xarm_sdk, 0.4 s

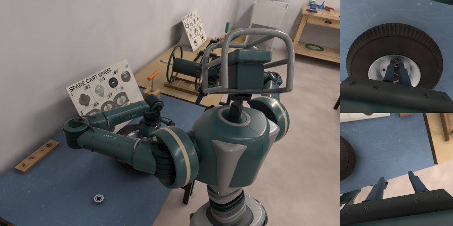R 392 -199 206, 31 3 -95, 49 -86 14, 64. L 340 112 85, 6 3 -100, -50 87 0, 12. Base. Camera -394 574 844, 66 -50 -56, -55 -83 10
right.set_servo_cartesian([391.9, -199.4, 206.2, 171.9, -16.1, 31.8])
right.set_gripper_position(494)
left.set_servo_cartesian([340.1, 112.4, 84.9, 180.0, 3.7, -150.2])
left.set_gripper_position(93)
base.move(0.0, 0.0, 0.0)

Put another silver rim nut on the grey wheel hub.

left.set_servo_cartesian([340.9, 111.8, 80.6, 180.2, 4.3, -150.7])
left.set_gripper_position(0)
base.move(-0.1, -0.1, 0.0)
